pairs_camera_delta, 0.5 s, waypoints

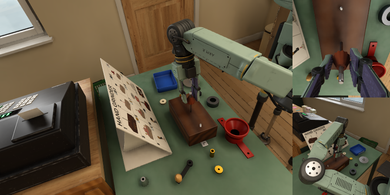R 169 -3 705, 24 84 49, 94 -32 9, 32. Base. Camera 672, -17 -70 -69

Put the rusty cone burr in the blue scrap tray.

position x=-12 y=-47 z=-45 rotation rx=+0.1 ry=+0.0 rz=-0.1 grip=-32
